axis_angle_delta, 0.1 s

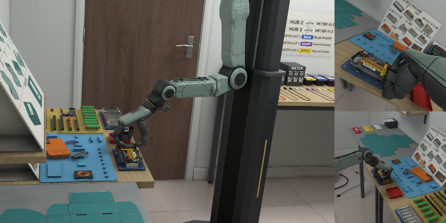R 488 6 31, 8 10 -99, 95 -31 4, 24, tips 22 26 129, 22 86 131, 8 52 84, -13 48 75. Camera 1319 1511 705, -53 -80 -29, -85 53 9

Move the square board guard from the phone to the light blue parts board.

position: 0.0 0.0 0.8; gripper: 1.0; thumb: 0.0 0.9 -0.2; index: 0.1 -0.8 -0.3; middle: 0.0 0.0 -0.4; ring: 0.0 0.0 -0.3
